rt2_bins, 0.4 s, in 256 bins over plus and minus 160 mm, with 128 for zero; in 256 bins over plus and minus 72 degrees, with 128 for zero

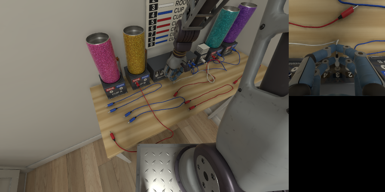R 753 34 48, 4 1 -100, -44 90 0, 0, tips 19 -7 144, 18 3 144, -18 11 146, -18 -11 146. Base. Head 0 55. Camera 304 190 493, 58 0 -82, 0 -100 0

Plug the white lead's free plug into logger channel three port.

0 132 130 128 128 128 128 255 128 128 128 128 128 128 128 128 128 128 128 128 128 128 128 128 128
